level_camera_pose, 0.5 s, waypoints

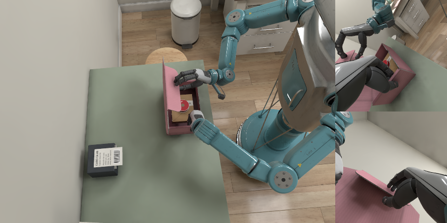R 8 956 599, -93 22 -31, -23 -97 -1, 27, tips 15 25 124, 21 68 125, 5 68 125. L 59 1078 467, -26 97 -1, 5 1 -100, 5, tips 16 -37 124, 21 -56 126, 4 -57 125. Base. Camera 1143, -4 89 45, 100 4 0
R502739400407522469477403499027t500500500i500500500m500500500 L515769367474597499505501400005t500500500i500500500m500500500 B500500500

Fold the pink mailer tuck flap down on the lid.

R509733400414540470458409498025m499496498 L515769367474597499505500400006t500501500i500499500m500499500
